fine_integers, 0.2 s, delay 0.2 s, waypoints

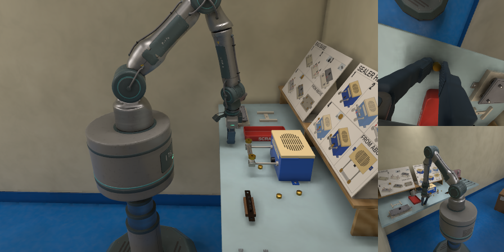R 393 220 12, -5 23 -97, -16 96 23, 19. Base. Camera 527 -956 644, -24 87 -43, 97 25 -5
39291,22028,1180,2609,-30813,-3626,1935,0,0,0

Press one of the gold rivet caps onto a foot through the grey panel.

39184,22020,1031,2602,-30805,-3638,935,-2,-55,1
